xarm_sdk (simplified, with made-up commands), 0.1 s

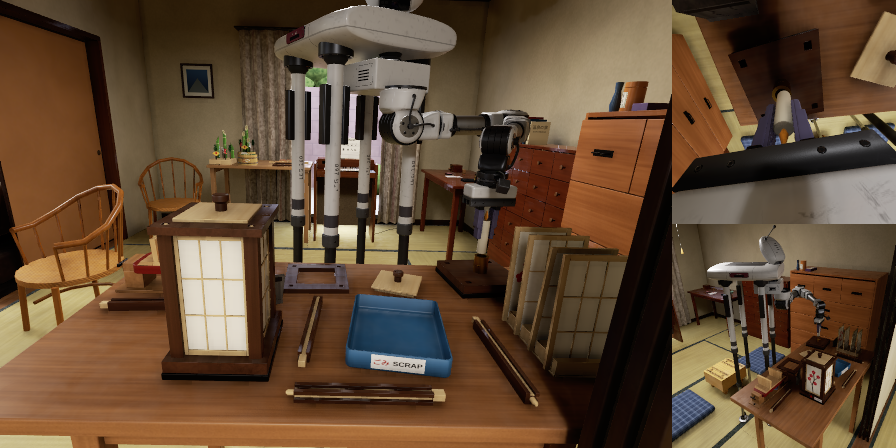R 542 34 134, 0 1 -100, -40 -91 0, 21. Base. Camera 1080 -710 386, -83 49 -27, 50 86 3
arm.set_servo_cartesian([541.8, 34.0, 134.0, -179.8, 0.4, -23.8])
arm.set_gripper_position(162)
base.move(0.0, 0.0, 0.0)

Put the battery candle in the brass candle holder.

arm.set_servo_cartesian([542.7, 35.9, 133.0, -179.8, 0.4, -23.7])
arm.set_gripper_position(0)
